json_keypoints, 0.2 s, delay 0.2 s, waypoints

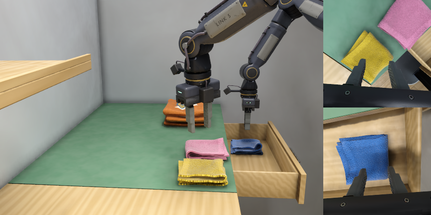R 377 -427 758, 1 7 -100, -7 -100 -7, 40. L 563 79 914, -4 -10 -99, -78 -61 9, 43. Base. Camera 545 963 1192, 13 -96 -25, -99 -13 -2
{"right": {"points": [375.9, -435.4, 877.8, 378.8, -397.0, 760.2, 374.8, -456.8, 756.0]}, "left": {"points": [568.2, 91.1, 1033.7, 538.6, 59.9, 917.4, 588.0, 98.7, 911.5]}, "base": [0.0, 0.0, 0.000]}

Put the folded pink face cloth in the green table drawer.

{"right": {"points": [373.7, -431.4, 897.0, 378.7, -393.1, 779.4, 371.1, -452.5, 775.1]}, "left": {"points": [590.8, 40.4, 1015.7, 547.6, 16.2, 901.5, 607.0, 43.5, 892.3]}, "base": [-0.6, 0.6, 0.000]}
